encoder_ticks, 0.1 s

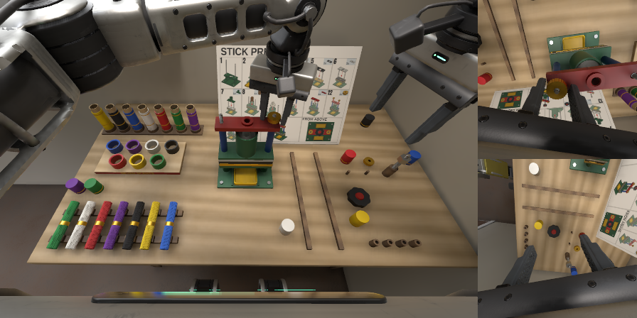R joints 107 67 -91 123 -76 99 -53, 351 -260 310, 0 0 -100, 94 34 0, 70. L joints 90 -2 -87 73 -91 93 54, 442 -79 232, 0 0 -100, 36 93 0, 37. Torso joints 434. Base. Head 0 55. Camera 112 0 536, 57 0 -82, 0 -100 0
3270,2807,1017,3443,1186,3176,1443,70,3072,2027,1055,2877,1015,3104,2661,37,434,0,0,2048,2049,2674

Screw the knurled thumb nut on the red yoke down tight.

3270,2807,1017,3443,1186,3176,1443,70,3072,2028,1054,2879,1013,3103,2971,37,434,0,0,2048,2048,2674
